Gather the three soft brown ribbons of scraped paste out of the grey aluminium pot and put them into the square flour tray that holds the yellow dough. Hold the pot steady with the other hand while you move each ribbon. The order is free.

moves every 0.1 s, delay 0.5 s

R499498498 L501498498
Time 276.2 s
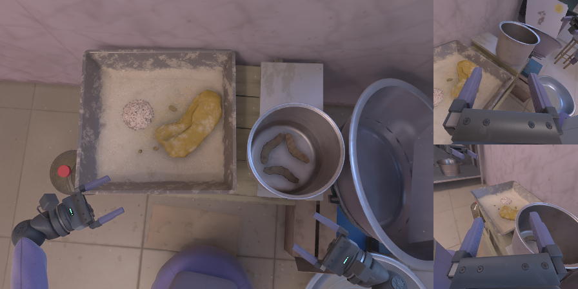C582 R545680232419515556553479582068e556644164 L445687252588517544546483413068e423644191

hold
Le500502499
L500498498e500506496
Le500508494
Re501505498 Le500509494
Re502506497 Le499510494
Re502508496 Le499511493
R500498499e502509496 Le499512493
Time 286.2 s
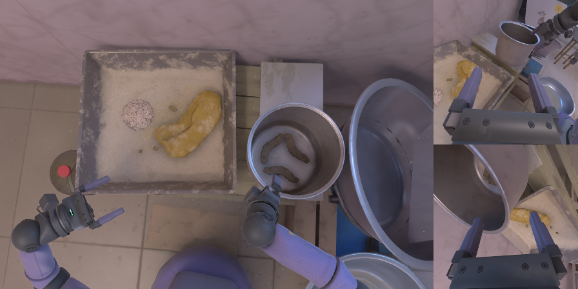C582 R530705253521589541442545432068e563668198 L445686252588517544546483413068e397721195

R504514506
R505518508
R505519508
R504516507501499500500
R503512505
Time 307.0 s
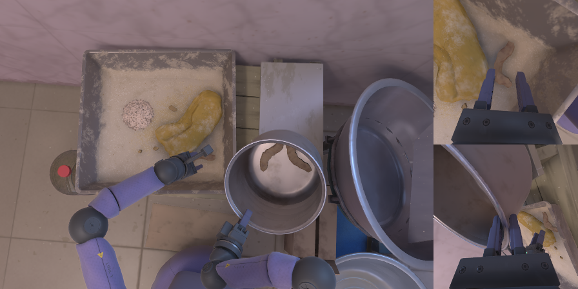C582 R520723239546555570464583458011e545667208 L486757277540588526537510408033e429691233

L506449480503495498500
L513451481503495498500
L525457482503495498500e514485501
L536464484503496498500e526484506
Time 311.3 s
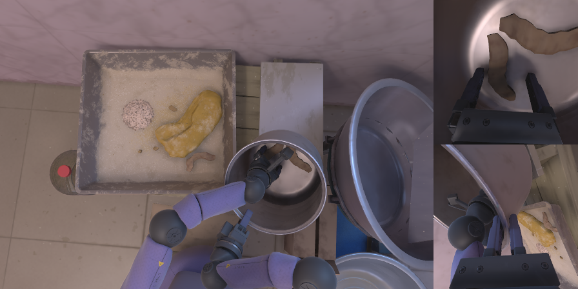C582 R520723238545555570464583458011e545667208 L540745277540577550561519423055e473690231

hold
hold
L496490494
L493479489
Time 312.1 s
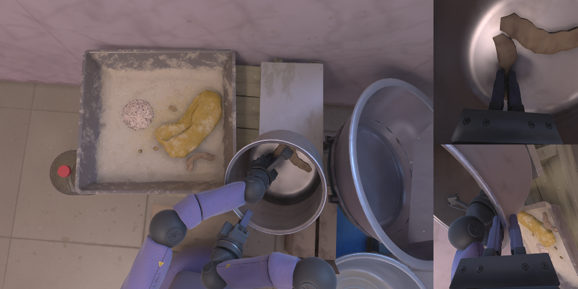C582 R520723239545555570464583458011e545667208 L540745277540577550561519423004e473690231

L496489493
hold
hold
hold
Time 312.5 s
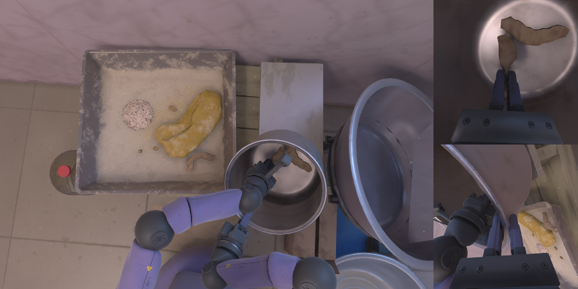C582 R520723239545555570464583458011e545667208 L537733271540577550561519423004e467680231

hold
hold
hold
hold
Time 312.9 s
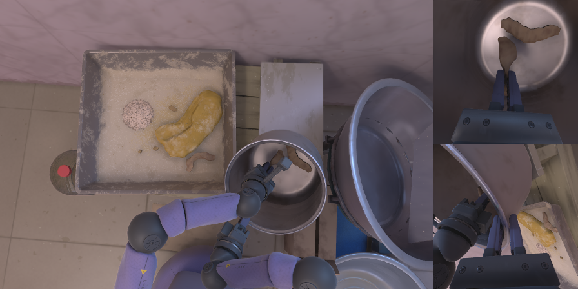C582 R520723239545555570464583458011e545667208 L535729269540577550561519423004e465676230

hold
hold
L499499499
hold
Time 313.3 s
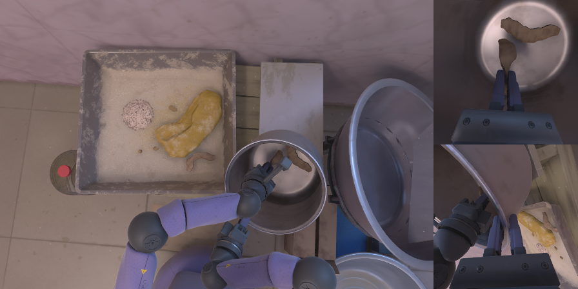C582 R520723239545555570464583458011e545667208 L536729269540577550561519423004e465676230

L498497498
L496488494e497493498
L493478489500500499500e492484495
L489468484e487482495
L487461481e483480493
L486458480
L486458480
L483458481500501501500
L478462484500501502500
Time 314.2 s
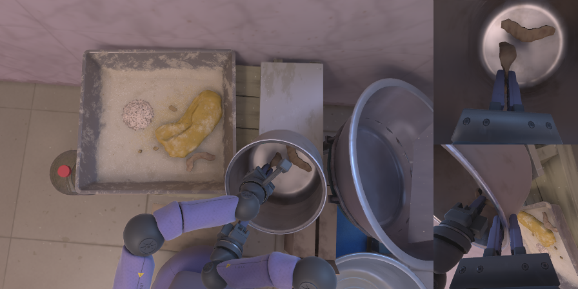C582 R520723239545555570464583458011e545667208 L534724267540577550561518423004e463672229

L467475493500502505500e472499499
L455489502501504508500
L450503510501504509500
L450512515501504510500
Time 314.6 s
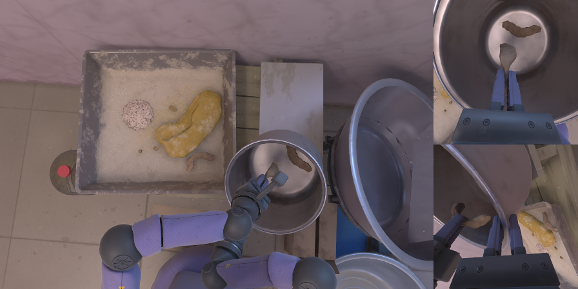C582 R520723239545555570464583458011e545667208 L528707259540576550561518423004e454662225

L450515517502505511500
L451516517502505511500
L452519517501505511500
L453522518501505512500e477516497
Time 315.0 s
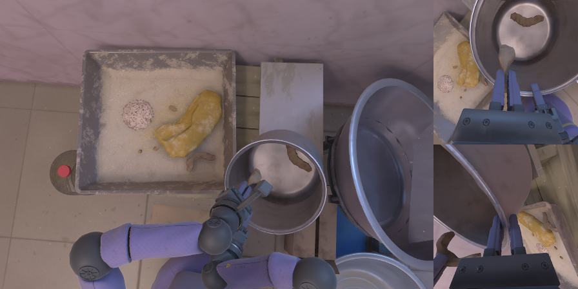C582 R520723239545555570464583458011e545667208 L514695256537579549556523421004e441659222

L455525519502504512500e481515497
L457526519502505512500
L458529519502505512500
L459530520502505512500
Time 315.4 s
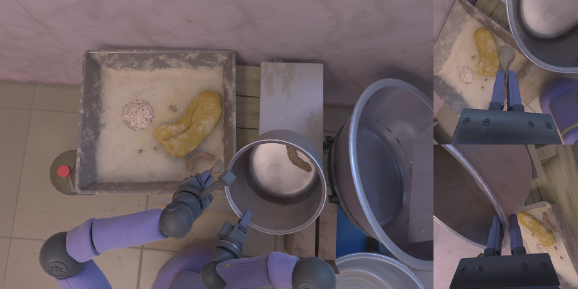C582 R520723239546555570464583458011e545667208 L493702263529582549546533418004e426665222

L460530520502505512500
L460531520502505511500
L460531520502504511500
L460530520502505512500e500511504
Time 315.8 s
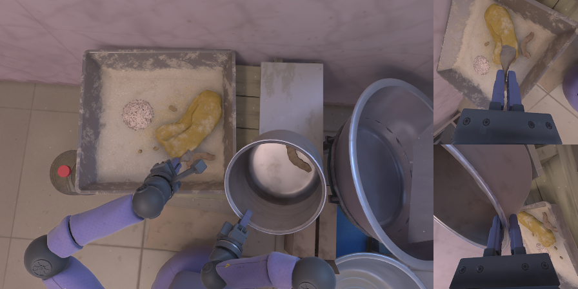C582 R520723239546555570464583458011e545667208 L473712272519585549533542415004e416672220

L461530520502505512500e500515505
L460530520502505512500
L461532518502505511500
L465535516502504510500
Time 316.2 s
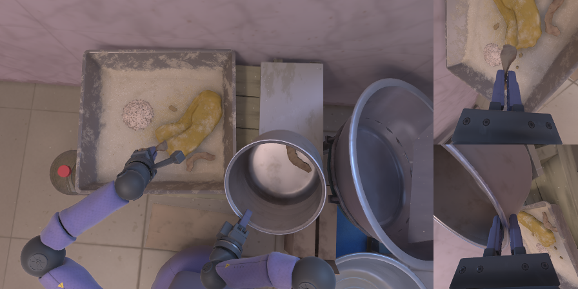C582 R520723239546555570464583458011e545667208 L456726281509586551519548415004e410680219

L474537513501503509500
L482539508501502506500e510525511
L490541503501501503500e511525510
L495541500
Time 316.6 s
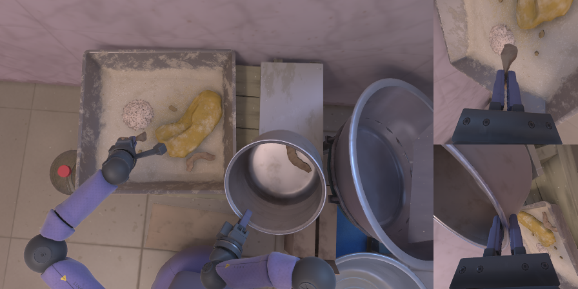C582 R520723239546555570464583458011e545667208 L439740291498585552504552415004e408687220

L499535498
L500528497
L500522498
L500516498
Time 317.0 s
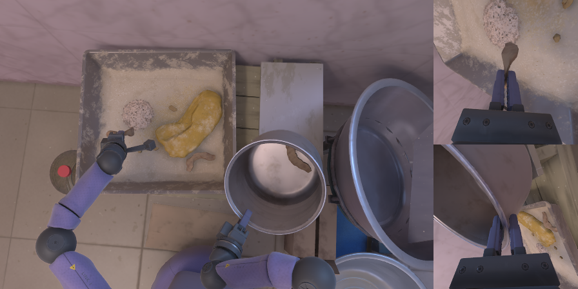C582 R520723239545555570464583458011e545667208 L426758297491584554493554416004e412697224

L501508498
L501502498500500501500
hold
hold
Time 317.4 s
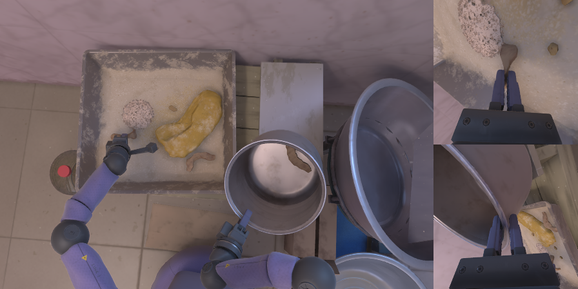C582 R520723239545555570464583458011e545667208 L426772298490583554493554416004e415703226

hold
L501498498500500500526
hold
hold
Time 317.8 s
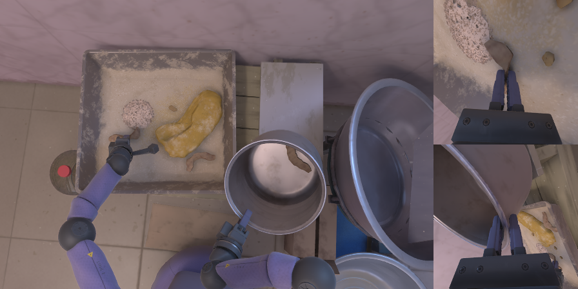C582 R520723239545555570464583458011e545667208 L426777298490583554492554416004e417706227

hold
L500502496
hold
hold
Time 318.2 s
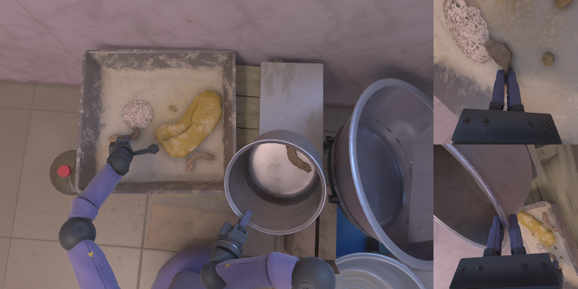C582 R520723239546555570464583458011e545667208 L426777298490583554492554416012e417706227

hold
hold
hold
hold
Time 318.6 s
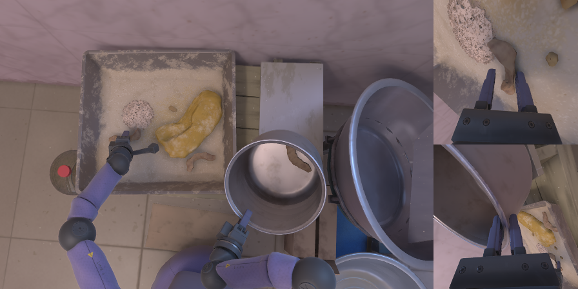C582 R520723239545555570464583458011e545667208 L426776298490583555493554416029e417705227

hold
hold
hold
hold
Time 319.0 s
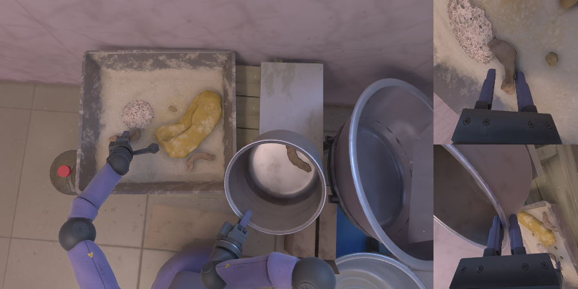C582 R520723239545555570464583458011e545667208 L426776298490583555493554416029e417705227

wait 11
L500490496
L500475496499501500500
L501460498500503497500
L504452497499505495534
L511450494498506494500
L520451491498507493500
L531457486498507492500
L538464482498506492500e499485498
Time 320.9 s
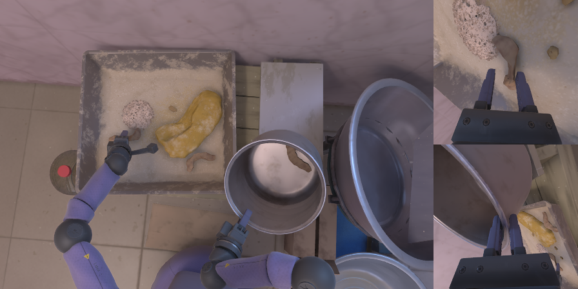C582 R520723239546555570464583458011e545667208 L426771298490583554492554416030e414702225

L541467481498506493500
L542467481498506493500
L542467481498506493500
L543467480498506493500
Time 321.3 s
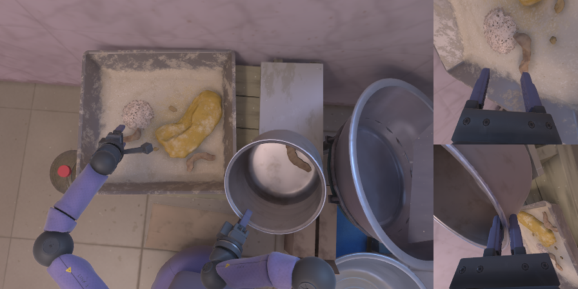C582 R520723239545555570464583458011e545667208 L430750296503585553490553416053e408694220

L543468480498506493500
L543468481498506493500
L543467481498507493500
L543467480498507493500e518484509
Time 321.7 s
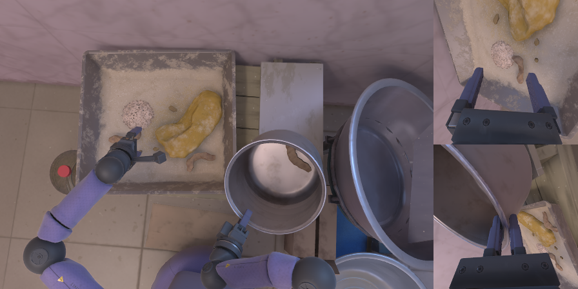C582 R520723239545555570464583458011e545667208 L447735288517585550488552415064e407688218

L544470480498506493500e519483508
L546473480499506493500
L548476480499506493500
L550480479498505493500
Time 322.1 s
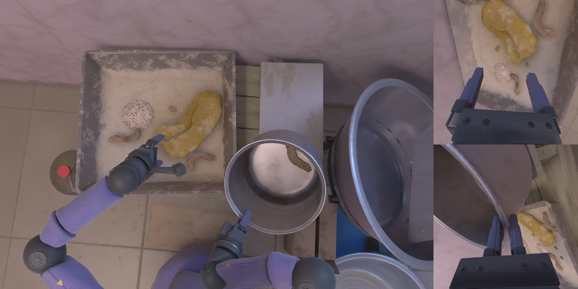C582 R520723239545555570464583458011e545667208 L466721280530584545485551415064e410683220

L551485479498505494500
L552488480498505494500
L552489480499505494500e536491509
L552490479499505494500e537491506
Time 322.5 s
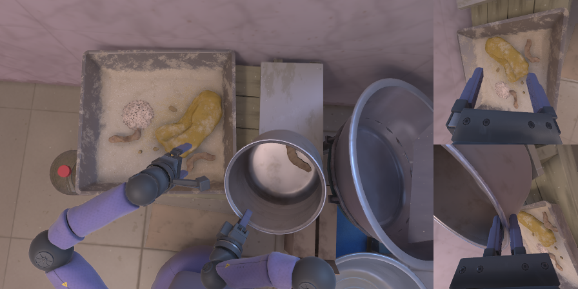C582 R520723239545555570464583458011e545667208 L484708272542582540482550416064e417676223

L552492479499504494500
L552495482499504494500
L548508491498505493500
L542523501498506493500
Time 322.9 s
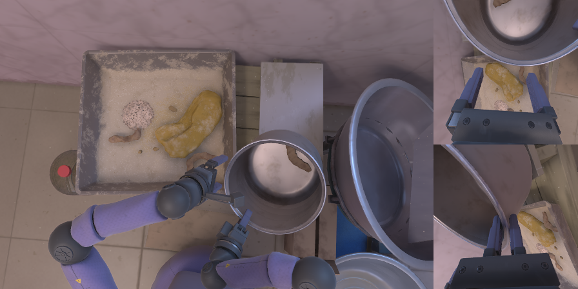C582 R520723239545555570464583458011e545667208 L506701263552579534480550416064e430671227

L531534510499505494500
L523541516500503496500
L519543519
L517542519500500499500
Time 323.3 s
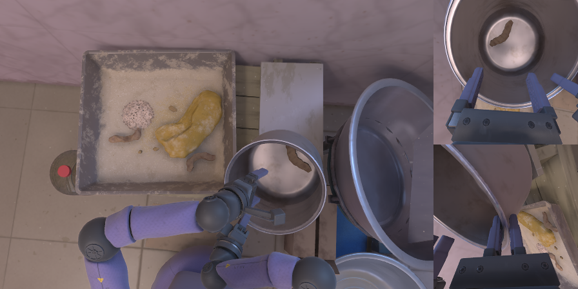C582 R520723239545555570464583458011e545667208 L529698255560575529479550416064e446667228

L517540518
L516538516
L512531512
L508522508
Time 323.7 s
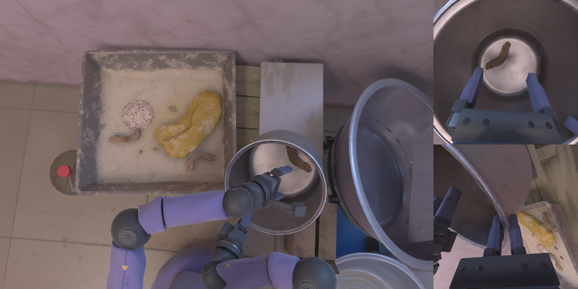C582 R520723238546555570464583458011e545667208 L543711259567571523476550417064e457678233

L503511504
hold
hold
hold
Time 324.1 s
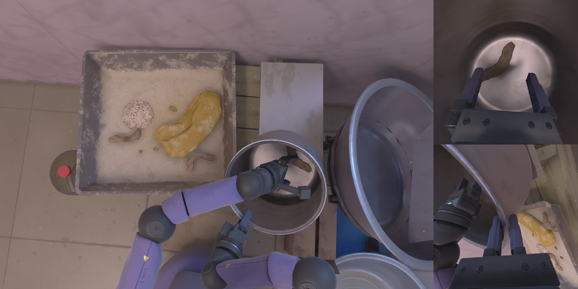C582 R520723238546555570464583458011e545667208 L551729267567570522476550416064e468691233

L501506501
L503512504
L503513504500500499500
L502511503
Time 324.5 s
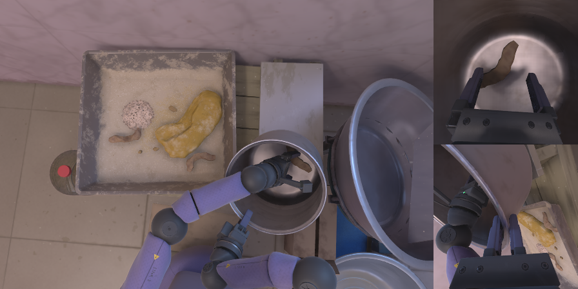C582 R520723238545555570464583458011e545667208 L554735270568570523476550417064e472696231

L501506501
hold
L498501498501499500475
hold
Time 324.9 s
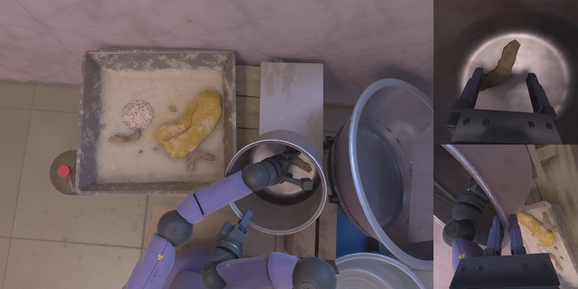C582 R520723238545555570464583458011e545667208 L556740272568570523477550416064e477700229

hold
hold
hold
hold
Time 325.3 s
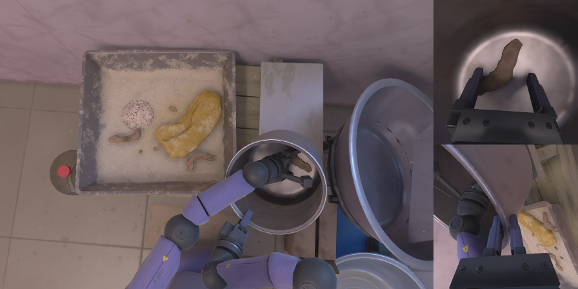C582 R520723239546555570464583458011e545667208 L556741273568570522477550416064e479702228

L499499498501500499467
hold
L498499499
hold
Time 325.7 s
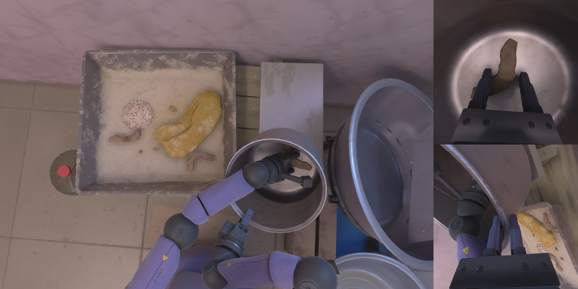C582 R521724239545555570464583458010e545667208 L556742273568570522477549416040e479702228

L498500498501499499497
hold
L498500498501500500506
hold
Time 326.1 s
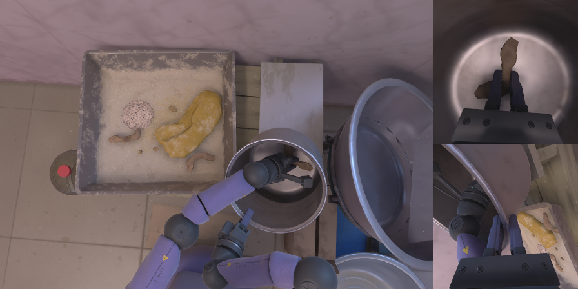C582 R521724239545555570464583458010e545667208 L556742273568570522477549416007e479702228

hold
L498500497500500500497
hold
hold
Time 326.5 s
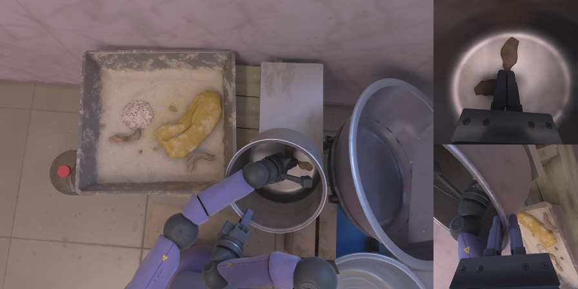C582 R521724239545555570464583458010e545667208 L556742273568570523477550416001e478702228

R499499499500500500500 L498498498500500500506
hold
L498499497
L497499497501500500497
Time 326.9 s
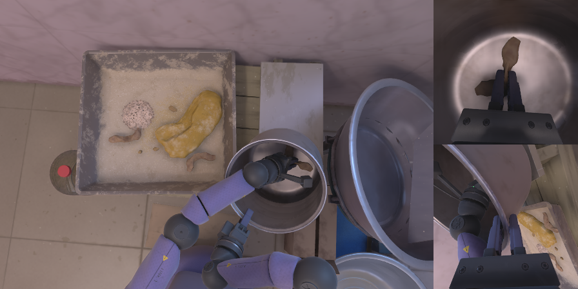C582 R520724239545555570464583458010e545667208 L556741273568570523477550416005e479702228

hold
L497495496
L493486492500500499505
L491482489
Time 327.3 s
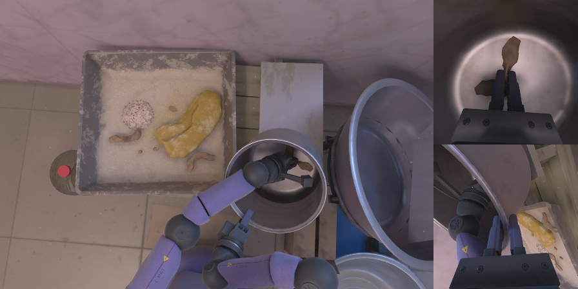C582 R520724239545556570464583457010e546667208 L556741273568570522477549416005e479702228

L493489492500500500500
L497496496
hold
R499499499500500500500 L498499498
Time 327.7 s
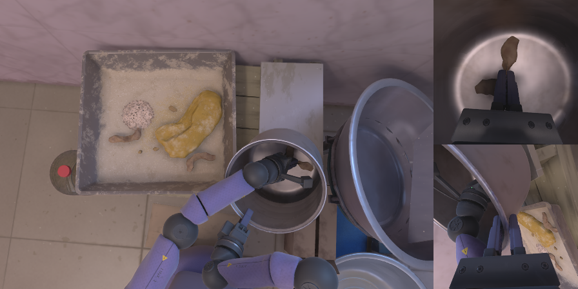C582 R520724239545556570464583457010e546667208 L556740272568570523477550417001e478701228

L497497497
R500499499 L495491493
L493485491
L492483491500499500500
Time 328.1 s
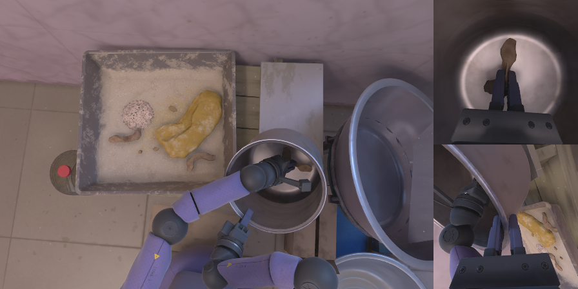C582 R520724239545556569464583457010e546667208 L554736270568570523477550417004e473698231

L492483491
L492483491
L493485492
L496492495
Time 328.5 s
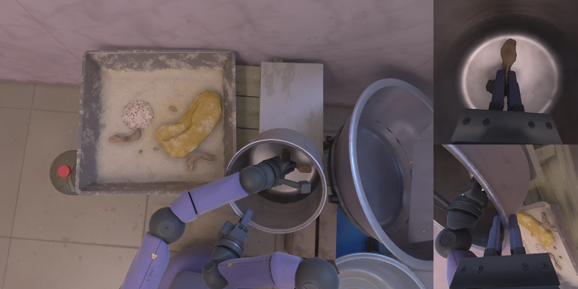C582 R520724239545557569463582456010e546667208 L553734269568570523477550417004e471696232

hold
hold
hold
L495489493
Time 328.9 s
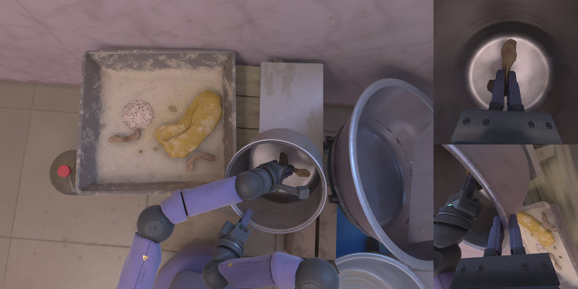C582 R520724239545557569463582456010e546667208 L550727266568570523478550416004e466690233

L490477488
L487467484501500500500
L485461481
L483458480501500500500
L482459480
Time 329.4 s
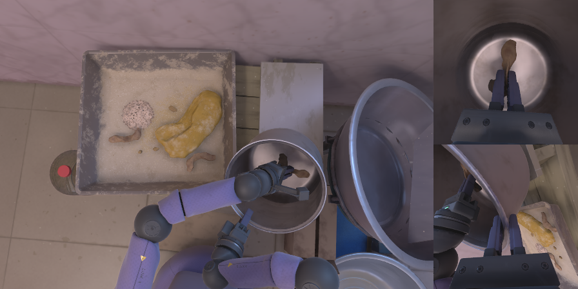C582 R520724239545557569463582456010e546667208 L549726265568570523477550416004e465689234

L480459480501500501500
L476463482501500502500
L465477489500500505500
L454492496500499508500e468494494
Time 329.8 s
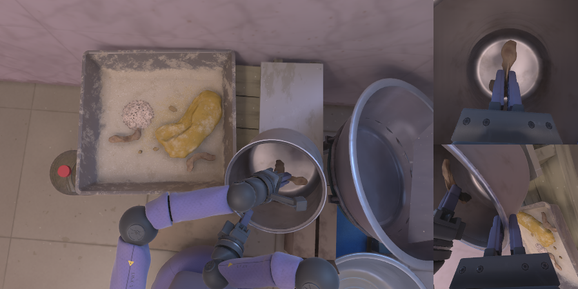C582 R520724239545557569463582456010e546667208 L544713259568569524478551417004e458680233

L448505502500498510500e466499494
L448514507499498511500e468506496
L449518509499498511500
L448518508500498511500
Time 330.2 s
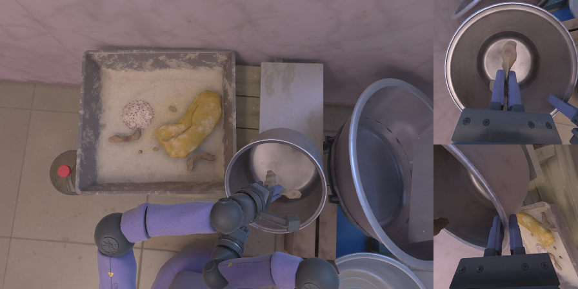C582 R520724239544557569463582456010e546667208 L533694251566571526477552417004e445669229

L448519508500497511500
L449520509499497512500
L450522510499497513500
L451525511500497514500e482509492
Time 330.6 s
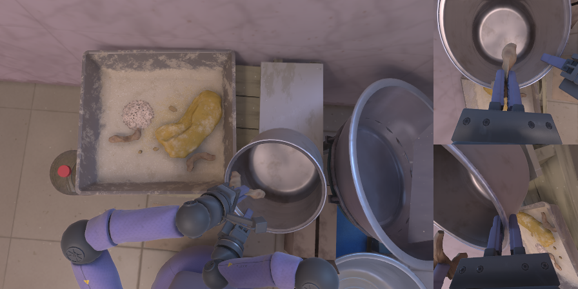C582 R520724239545557569463582456010e546667208 L514697253556578527473548417004e433669227

L452527512500497515500
L454529512499497516500
L455531513499496517500
L456532514500496518500
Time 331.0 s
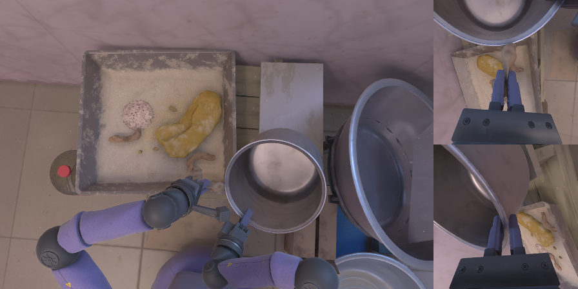C582 R520724239545557569463582456010e546667208 L491705257542586529469543416004e420674224

L457532513500496518500
L457532513500496517500
L456532513500496517500
L457532513500496517500e503509505
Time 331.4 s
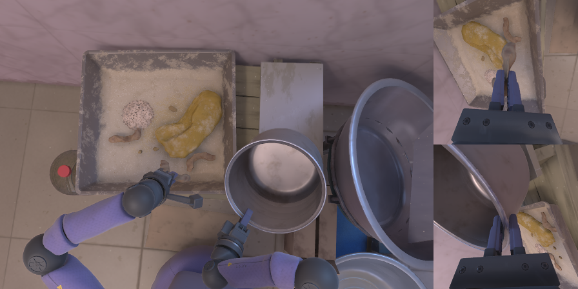C582 R520724239545557569463582456010e546667208 L470717263522593530464536414004e412678220

L459533512500496516500e505508507
L463534511500497515500
L471537508500498512500
L480539506500498509500
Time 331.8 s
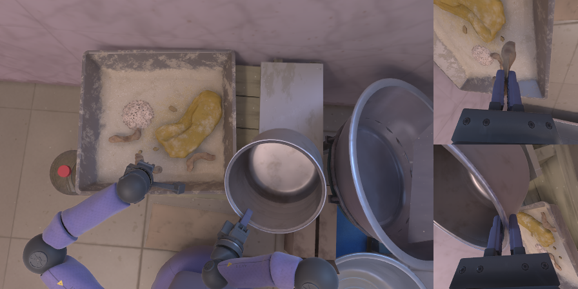C582 R520724239545557569463582456010e546667208 L451731269496595530461526412004e409684220

L490541503
L496541500
L499535498e509522507
L500528498
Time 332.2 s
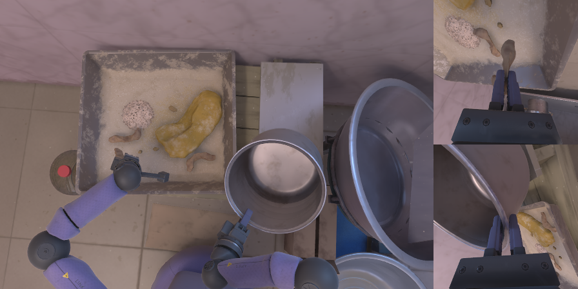C582 R520724239545557569463582456010e546667208 L434746275472592528461517409004e410688221

L501522499
L501517499
L500509498
hold
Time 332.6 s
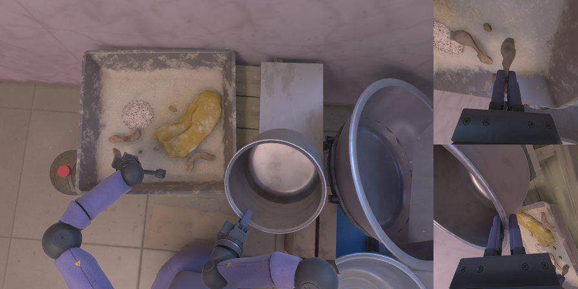C582 R520724239545557569463582456010e546667208 L428765278465589528462513408004e413695225

hold
hold
L500499499500500501525
hold
